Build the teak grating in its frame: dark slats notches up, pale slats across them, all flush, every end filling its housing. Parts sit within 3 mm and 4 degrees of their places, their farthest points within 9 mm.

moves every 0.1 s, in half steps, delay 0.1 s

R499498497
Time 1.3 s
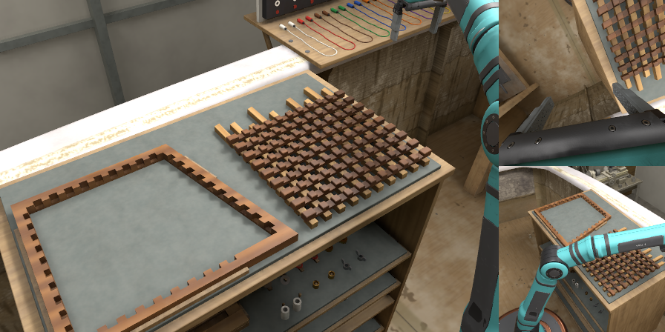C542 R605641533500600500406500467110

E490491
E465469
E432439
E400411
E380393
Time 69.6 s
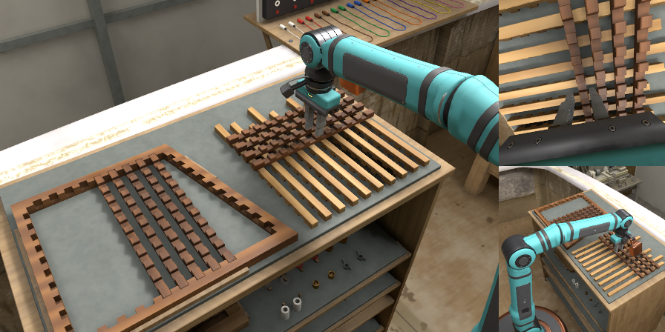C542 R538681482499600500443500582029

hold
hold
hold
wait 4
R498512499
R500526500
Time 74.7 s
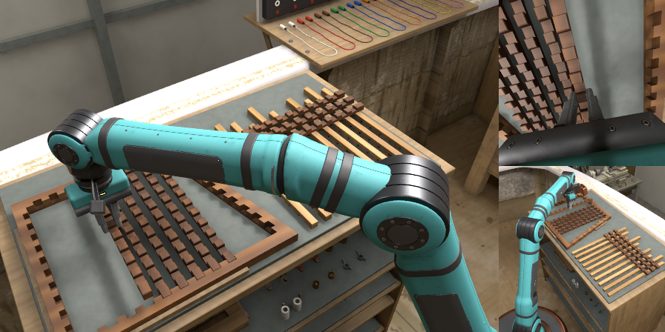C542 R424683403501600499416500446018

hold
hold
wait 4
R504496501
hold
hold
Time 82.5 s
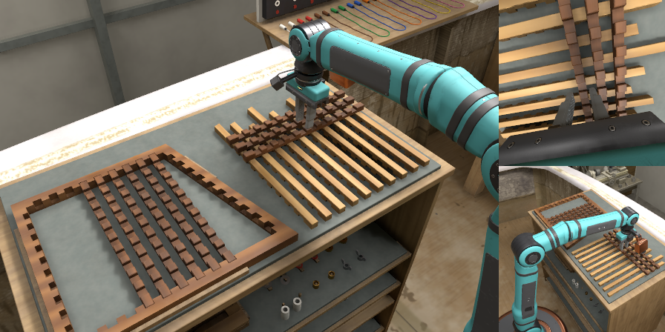C542 R533681490499600500443500582029

hold
R503500499
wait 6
R501498498
hold
hold
R501512498
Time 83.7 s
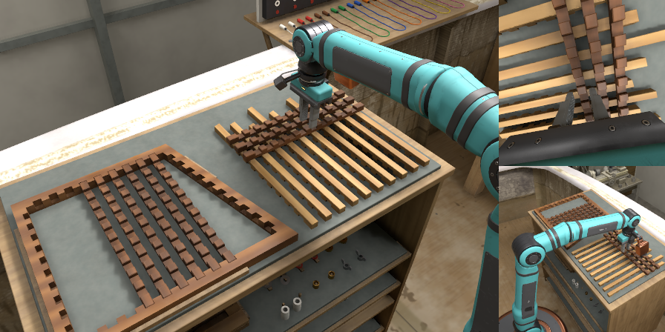C542 R534682491500600500445500583029

R501526498
R501536498
R501534498
R501524498
hold
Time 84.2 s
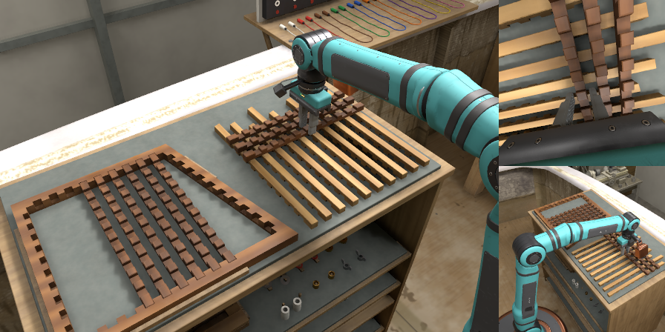C542 R534688491500600500445500583029

hold
hold
hold
R501496498500500500472
hold
hold
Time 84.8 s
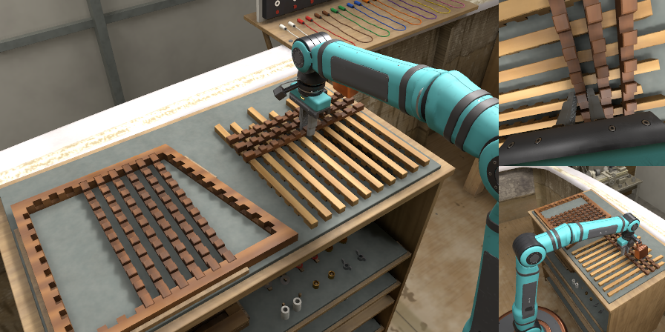C542 R534689491500600500445500583018

hold
R501488498
R501472498
R487454487500494500500
R463442468500486500500
R438442446500476500500
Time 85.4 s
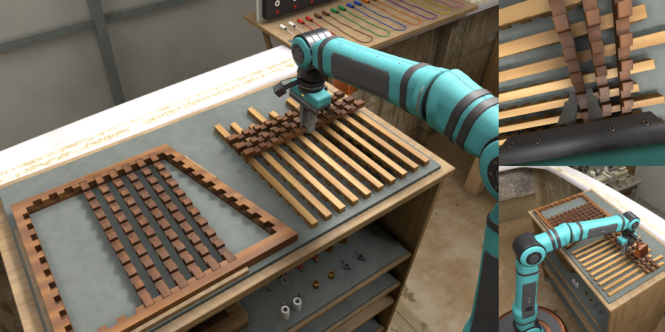C542 R534686491500600500444500583018

R415452430500468500500
R404468419499462502500
R394484415499460502500
R393492412499458501500
R393496411499458501500
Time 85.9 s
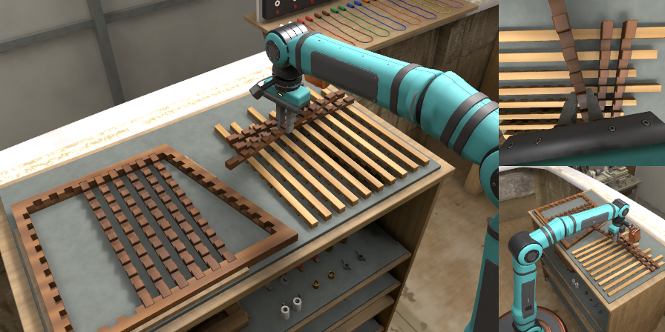C542 R516677477500600500427500568018

R394498411498458501500
R394498414498460501500
R394498413498460501500
R393498412499460503500
R394498411501458502500
